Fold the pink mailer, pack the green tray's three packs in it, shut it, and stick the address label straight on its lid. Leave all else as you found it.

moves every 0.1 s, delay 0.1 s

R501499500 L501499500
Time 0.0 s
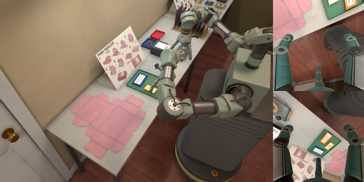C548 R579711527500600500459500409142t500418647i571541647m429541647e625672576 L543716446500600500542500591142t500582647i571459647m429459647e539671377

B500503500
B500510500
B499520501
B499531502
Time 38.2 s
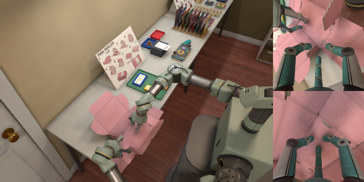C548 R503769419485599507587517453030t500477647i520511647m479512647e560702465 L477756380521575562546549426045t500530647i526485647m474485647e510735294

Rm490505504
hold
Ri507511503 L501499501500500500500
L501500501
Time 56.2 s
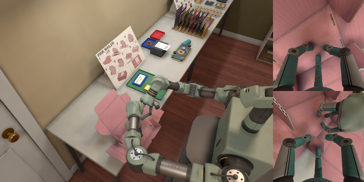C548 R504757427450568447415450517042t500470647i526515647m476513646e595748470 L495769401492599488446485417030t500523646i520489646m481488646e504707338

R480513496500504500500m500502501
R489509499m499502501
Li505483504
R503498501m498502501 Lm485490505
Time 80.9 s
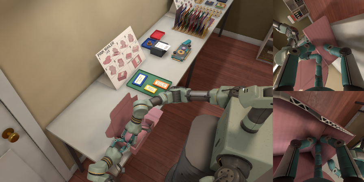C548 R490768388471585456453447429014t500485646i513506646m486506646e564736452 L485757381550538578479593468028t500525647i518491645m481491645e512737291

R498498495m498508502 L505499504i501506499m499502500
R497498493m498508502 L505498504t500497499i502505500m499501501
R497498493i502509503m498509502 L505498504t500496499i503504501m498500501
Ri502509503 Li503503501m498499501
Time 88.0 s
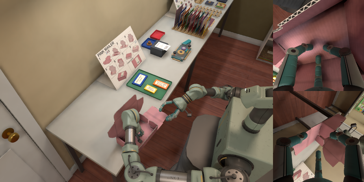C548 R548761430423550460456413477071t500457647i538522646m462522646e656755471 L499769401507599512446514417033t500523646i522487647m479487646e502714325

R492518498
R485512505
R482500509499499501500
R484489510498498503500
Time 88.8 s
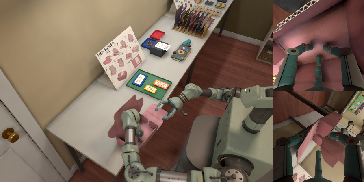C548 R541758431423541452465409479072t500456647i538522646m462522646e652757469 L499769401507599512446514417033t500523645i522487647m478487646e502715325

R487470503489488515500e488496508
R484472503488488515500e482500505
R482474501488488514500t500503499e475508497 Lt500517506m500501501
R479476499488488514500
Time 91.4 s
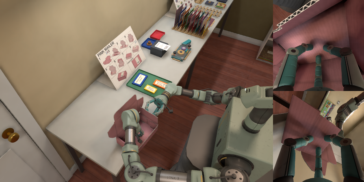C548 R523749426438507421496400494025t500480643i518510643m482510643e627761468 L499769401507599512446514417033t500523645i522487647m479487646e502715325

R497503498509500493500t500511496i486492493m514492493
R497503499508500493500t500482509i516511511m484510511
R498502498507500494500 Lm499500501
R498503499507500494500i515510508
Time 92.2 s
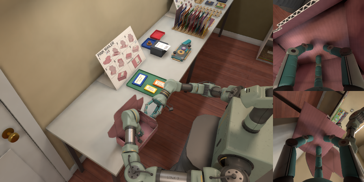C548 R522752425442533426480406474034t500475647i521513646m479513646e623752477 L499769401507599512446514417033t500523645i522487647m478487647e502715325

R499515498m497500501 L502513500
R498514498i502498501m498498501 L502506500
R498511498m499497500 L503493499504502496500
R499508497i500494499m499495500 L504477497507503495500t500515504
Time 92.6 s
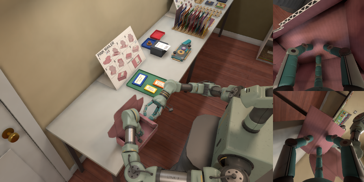C548 R522756426442537427478407471041t500475647i524519648m476517647e623752477 L499769401507599512446514417034t500524647i522487647m478488647e502714325

R500505497i498492499m500493500 L506459494510505493500t500511502
Ri498492499 L510445496513506491500t500496498
Ri497491499m501491499 L517449506514506490500t500489496
Ri497490498m502491499 L523462519515504489500t500489496
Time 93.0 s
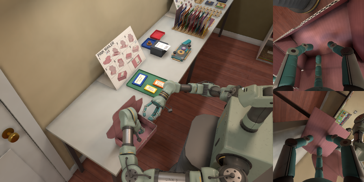C548 R521758426442537427478407471041t500475647i524518648m475517648e623752477 L501757401515597521444526422042t500537651i522487647m478488647e500711319

Ri497490498m504491498 L530479534515502488500t500493497
Ri497490498m505490498 L532490539515501489500
Ri497489497 L523496529510500492500
Ri496488497m506489497
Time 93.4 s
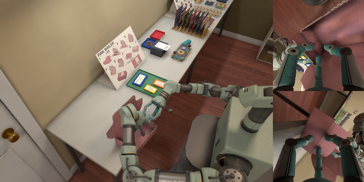C548 R521757425442537427478407471040t500475647i524517648m475516648e623752477 L509747409528589535445545429035t500526647i522487647m478488647e502715323

Ri499499499m503496498 L502498501
Ri500505501m500503500
Ri501506501m499506501
hold
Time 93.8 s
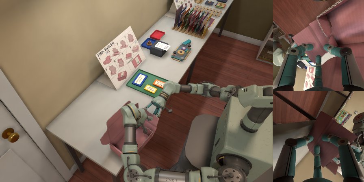C548 R521759425443537427477407470030t500475647i521508645m480507645e623752477 L514746415532585541448552432035t500525647i522487647m478488647e503717324

Rm499503501
hold
hold
R501498498 L500500498
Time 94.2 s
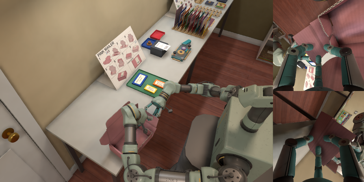C548 R521759425443537427477407470033t500475647i521512646m479511646e623752477 L514746415532585541448552432035t500525647i522487647m478488647e503717324

R501498497 L500500497
hold
hold
hold
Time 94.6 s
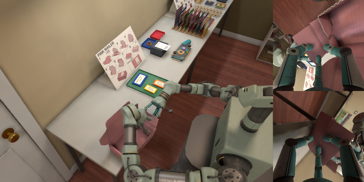C548 R522758425443537427477407470033t500475647i521512646m479511647e623752477 L513747415532585541448552432035t500525647i522487647m478488647e503717324

hold
hold
hold
hold
hold
L501499499
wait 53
L487497483497501503500t500495500i495503499m505503499
L474497468493502506500
L463498457490502509500t500495500i495503500m505503500
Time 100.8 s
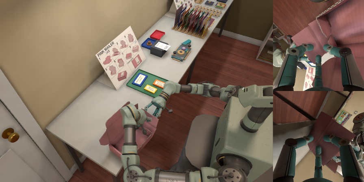C548 R522759425443537427477407470033t500475647i521512646m479512647e623752477 L511747412531587539446549432030t500523647i520489647m480489647e502716323

L463502456488502510500t500499500i499501500m501501500
L463507457487502511500t500492497i490506495m511506495
L466513460487501511500t500497500i498501500m502501500
L473525468488500509500t500493497i491505496m509505496
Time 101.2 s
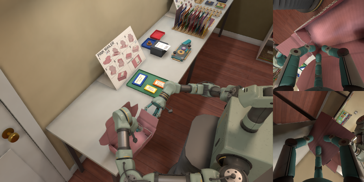C548 R522758425443538427477407470033t500475647i521512646m479512647e623752477 L498748398522594527440534428020t500519646i515491646m485491646e499707314

L480535477491500507500t500502501i503498502m497498502
L489541486494500505500
L494540492497500503500t500503502
L498533496e505523501
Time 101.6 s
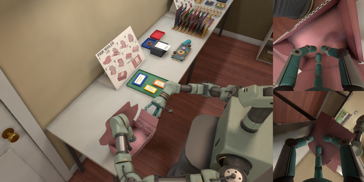C548 R522759425443537427477407470033t500475647i521512646m479512647e623752477 L490760388513598515437519425015t500516646i513493645m487493645e499707311

L500525498
L501518499
R501498499 L501515499
R501496497m499501500 L502514499
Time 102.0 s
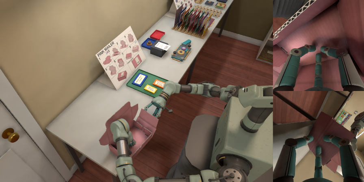C548 R522758425443537427477407470033t500475647i521512646m479512647e623752477 L489770387511598514437518424016t500513644i515491646m485492646e501714311

R500493495500501500500e496503497 L502513500t500507504
R497488490500502500500 Lt500509505i500500501
R494485487m500501500 Lt500510505m499500501
R490484484500502500500 Lt500511506
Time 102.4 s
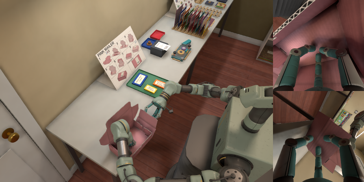C548 R522756422442538428477407471034t500475647i521512646m478512646e623753476 L489770387511598514437518424015t500511643i515491646m485491646e501714311

R487486483 Lt500513506
R486489482 Lt500514507
R485493482m500502500 Lt500515507
R486499482 Lt500516507i501500501
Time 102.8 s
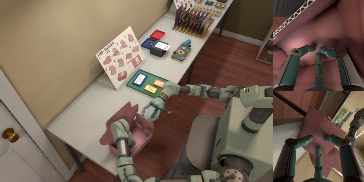C548 R518751417441538429476407471034t500475647i521512646m479512646e616753475 L489770387511598514437518424015t500512643i515491646m485492646e501714311

R488504485 Lt500517507
R492504490 Lt500519508m498499501
Rm499500501 Lt500520508
Rm499499501 Lt500521508
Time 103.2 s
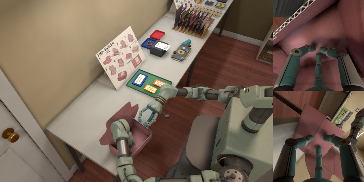C548 R513752412441537429476407471034t500475647i521512646m479514646e611755472 L489770387511598514437517424015t500512644i515492646m485492646e501714311

Lt500522508i501499501
Lt500523509
Rm499499500 L502514499t500524509
hold
Rm499498500 Lt500525509i501499501m501500500
Li501499501
R498501500
Lt500526508
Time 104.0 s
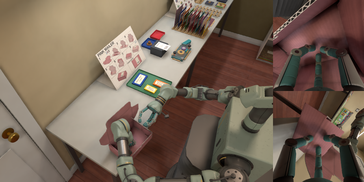C548 R513752412441537429476407471034t500475647i521512646m478513647e611755471 L489770387510599514437517424017t500513645i516491647m484491647e501714312

Li500499500
hold
Lt500526508
Li500500499
Li500501499
R499503499 Lt500506504i495503498m504502498
R499507500 Lt500498500i490506495m509506495
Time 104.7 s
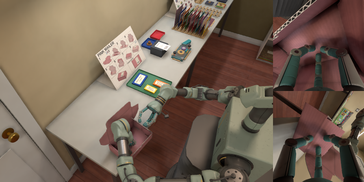C548 R513752412441537429477407471034t500475647i521512646m479512647e611755471 L489770388510599514437517424017t500514645i515491647m485491647e501714312

R499512500 Lt500492497i484509491m515509491
R500514500 Lt500492496i484510490m516509490
R501513500 L504509501t500495498m512507493
R501511499 L504507500
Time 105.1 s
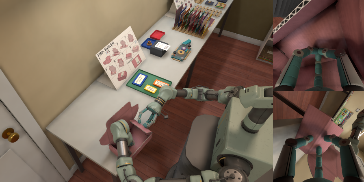C548 R513755412441537429477407471035t500475647i521513646m479514647e612756471 L488771387510599514437517424000t500506641i506496642m493496642e501715311

Rm499494499 L504502500t500495498i488507493m512507493
R500506498i500495500 L504495500
Rm500492499 L505482500501500498500t500495498i489507493m511506493
Ri500493500 L506466500504500496500t500495499i490506494m510505494
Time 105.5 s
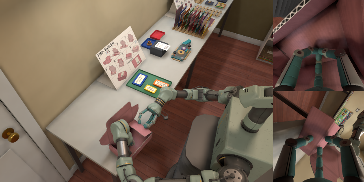C548 R513757412440537429477407471038t500475647i522517647m478517647e613757470 L488771387511598514437517424000t500507641i505496642m494497642e501714311

R501503499i500492500m499491500 L507453500507500494500t500508505i507496504m493495504
Rm499490499 L509449500509501492500
Ri500491499m500490499 L506463501507501494500
Ri500491499m500490499 L504481501
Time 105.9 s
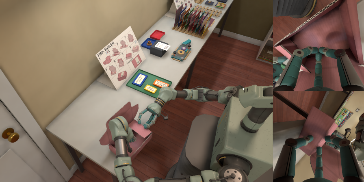C548 R513757412440536428477407471037t500475647i521516647m478516647e613757470 L491757388517596520439527426007t500512645i509495645m490494645e500709308

Ri500491498m500490498 Li502499501
Ri500491498m500490498
R501499500500500500500
Ri500493499
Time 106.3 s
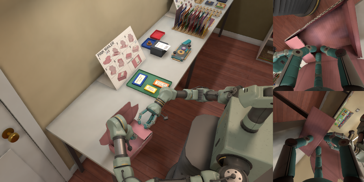C548 R513758412440537429477407471034t500475647i522512647m478512647e613757470 L492752388520595523439531427014t500515647i513493647m487492646e499707307

Rt500501500
hold
Ri500496499m500495499
Rt500503499m500496499
R500503498i500497499 L501496499501500500500
R500505498501500498500t500504499m500497500 L502492500502500499500
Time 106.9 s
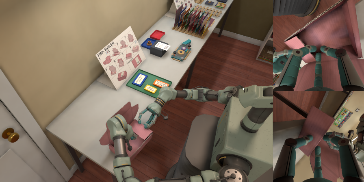C548 R513757412440536428477407472034t500473647i522510646m478510646e613757470 L492752388520595523439531427014t500515647i513493647m487492646e499707307

R500506498 L509486507505499496500
Ri499497500m500496500 L518483518509500493500
Rm500496500 L528485530512500490500
Ri499495499 L533490538513500489500
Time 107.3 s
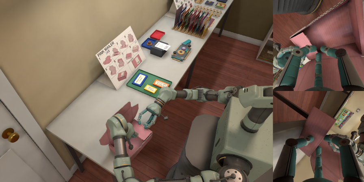C548 R512758412441537429476407471033t500476646i522513647m478513647e613757470 L495748391524593529441537429014t500515647i513493647m487492646e499708308

Rm500495499 L527495531511500491500
L515497517
Rt500499501m500494499
hold
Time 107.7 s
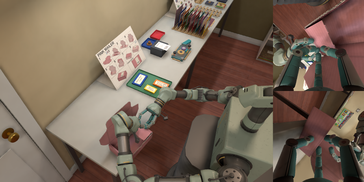C548 R512758412441537429476407471033t500477646i522513647m478513647e613757470 L504746402534585540445552435014t500515647i513493647m487492646e501715313

L501499499
Rt500498501i499494499
hold
hold
Rt500497500i499493498 L501508500
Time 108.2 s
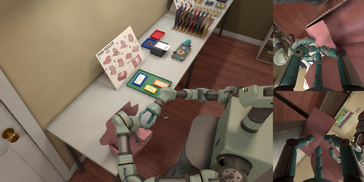C548 R513758412441537429476407471034t500477647i522513647m478513647e613757470 L505745402534585541445553435014t500515647i513493647m487492646e501715313

Rm500493499 L502519500
L502528500
Rt500501500 L501530499
Rt500501500i498493499 L500528499
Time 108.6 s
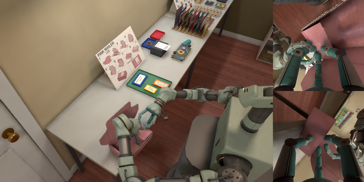C548 R512758412441537429476407471035t500474647i522513646m478513647e613757470 L505753403534585541446553435014t500515647i513493647m487492646e502718312

L500526500
R501500499 L502524502
R501498499t500501500 L506524505
R501496499 L509521508
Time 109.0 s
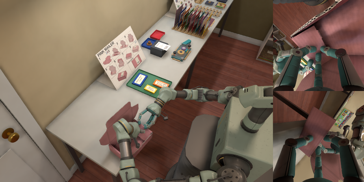C548 R512758412441537429476407471034t500474647i521512647m478512647e613757470 L505762403534585541446553435013t500515646i512492646m487492646e504723312

R501494500i499495499m501495499 L511517511
R501494500i499496499m501496499 L510510510i502499501
Rt500504499i499498499m501498499 L510506509m498498502
Li504495503m497495503
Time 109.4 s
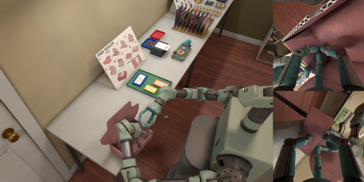C548 R513757413441539429475408470034t500471648i521508646m478509646e612756471 L507767405533585541446553435009t500515647i511497644m489496644e505727314

Rt500507498i500501499m501500499 L507503505i504493504m496493504
Rt500508498m501501500 Li505491504m495492505
Rt500509498i500502500m501502500 Li506490505m494490506
Ri501503501m501502500 Li507489505m493489506
Rt500510497i501503501m500503500 Li507488506m493488506
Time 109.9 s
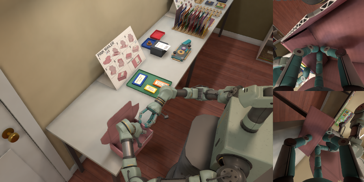C548 R513757413441540429474408470034t500471647i521510645m479510646e613756471 L507767406533585541446553435008t500515647i510498644m490498644e505727315

Rt500510497m499502501 Li508487506m492487506
Rt500511497 Li508486506m491486506
R497496493t500511497 L508501505i509485506m490486506
R496495492t500512497 L509501506i509485506m490485506
R495495491 L510501507i510485506m489485506
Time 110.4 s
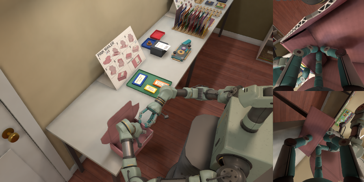C548 R513757413441540430474408470036t500472647i522512646m478512647e613755472 L507767406533585541446552434009t500515647i510496645m490496645e505727315

Rt500513497 L510501507i511484506m488484506
Li511484505
Rt500514496 L509501505i512485505m487485505
R498497493498500502500t500514496 L507500504i512487504
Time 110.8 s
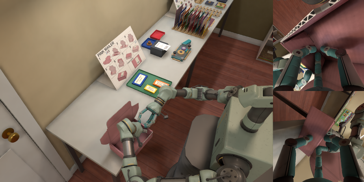C548 R513757413441540430474408469036t500473647i522513646m478513647e612755471 L508768407533585541446552434013t500515647i511492647m488491647e506728316

Lm488488504
Li512488504
R497496493t500513495m500498499
Li510489504m490489503
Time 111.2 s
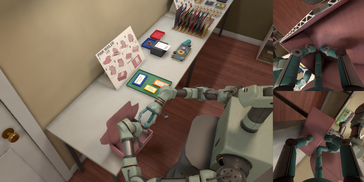C548 R513757413441540430474408469035t500475647i522514646m478514647e612756471 L508768407533585541446552434016t500514646i514491647m486491647e506728315

Ri500498501 Lm491489503
R498497493 Lm493489503
R498501493t500508498m501498499 L506500503i507489504m495489503
R498506494t500506499m501498500 L505500501t500502501i506489504m496489503
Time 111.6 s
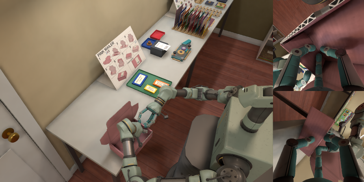C548 R513757413441540430474408470031t500480644i522513647m478513646e612756471 L508768407533585541446552434018t500514646i516492647m483492648e506728316

R498509494 L504499501m497489503
R499511495t500503500 L504498501i505489503
R499513495t500500501i500496499 Li504489502m499490502
R499515495t500498502i500494499m500494500
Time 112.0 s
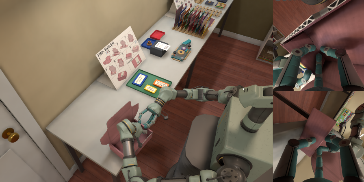C548 R513759413441538429476407471031t500484644i521517648m478517647e613757470 L508768407533585540446552434019t500514646i516492648m483491648e506728315

R499514495t500494503m501492499 Lt500502501i503490502m501491501
Rt500492503i499491498m502491499 Lm502491501
Rt500490504i500487499m501487499 Li502491501m502491500
Rt500490504i500485499m501486499 Li501491501m503492500
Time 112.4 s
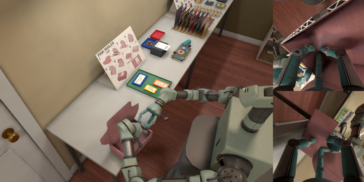C548 R513760413440536429477407472036t500482644i521521647m479521647e614758469 L508768407533585540446552434019t500514646i516491648m483491649e506728315

Rt500491503i500484498m501484498 Lt500503501m504492500
R499510495t500492502i499483497m501484498 Li500492501m504492500
Ri499482498m501483498 Li499492501m504493500
Rt500495501i498484498m502485498 Lm504493499
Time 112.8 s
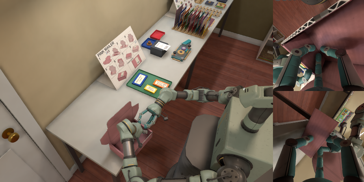C548 R513760413440536429477407472039t500474647i522519647m479519647e614758469 L508768407533585541446552434018t500515646i516491648m485491648e506728315

R499512496t500497501i498483498m502484498 Li498492500m504493499
R500515496i498483497m502483498 Li498493500m504494499
R500518496t500499501i497482497 Li497493500m503494500
R500519496t500500501i497481497m502482498 L503498502t500502501
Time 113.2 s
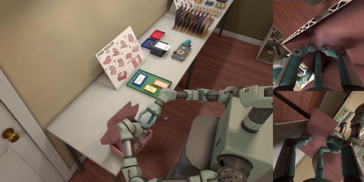C548 R513760413440536429478407472041t500472647i522519647m479519647e614758469 L508768407533585541445552434016t500515647i515491647m487491646e506728315

Ri497480497m502481498 Lm503495500
R499518495t500500501i498476496m501477497 Lt500502501
Ri498474495m501476496 Li498493501m502495501
Rt500499500i498473495m502475495 Li497494500
R499518495t500500499i497472495m502474495 Lt500501501
Ri497472494m502473495 Lm501496501
Rt500501500i497471494m501472495 Lm500496501
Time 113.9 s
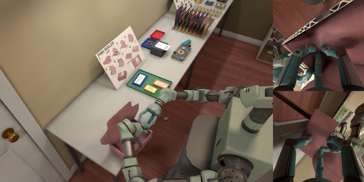C548 R513760413439535429478406472041t500473647i522520647m479519647e614758469 L508768407533585541445552435015t500516647i513492647m488491647e506728315

Rt500502500i497470493m503474495
R500520496t500503500i496471493m503473494
R500523495i496471493m503472494 Li499495501
R500526495t500504499i495470492 Lt500500499m499496500
R499526495t500504499i495469492m503471493
R499526495t500504499m503470492 Li499495501
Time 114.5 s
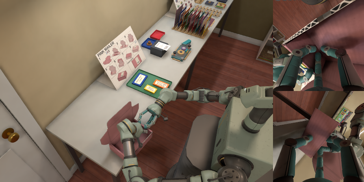C548 R513760413439534428479406473040t500473647i521520647m479519647e614759469 L508768407533585541445552435014t500516647i512492647m488492647e506728315

Rt500504499i495467491m504469492 Lt500499500m499496501
Rt500505499i495466490m504468492 Li500495501
Ri495465490 Li501495501
Ri495464489m504466491 Lm499497501
Ri495463489
Rt500506499i495462488m504465490
Ri495461488m504464490 Li502495501
R499524495m504463490 L502500503
R499520495t500507499i494460487m503460488 L503500504
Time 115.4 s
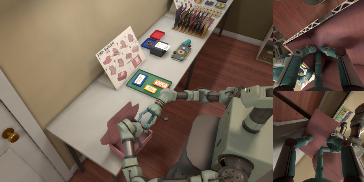C548 R513760413439534428479406473040t500474647i521520647m479519647e614759469 L509768407533585541445553435013t500515647i512492646m487492646e506728316

R499516495m505461489 L504500505
R498512494i493460487m505461488 L504500506i502495502
R498509494t500509498 L505500505i502494502m498496502
R498507494t500511497i493461486m504462487
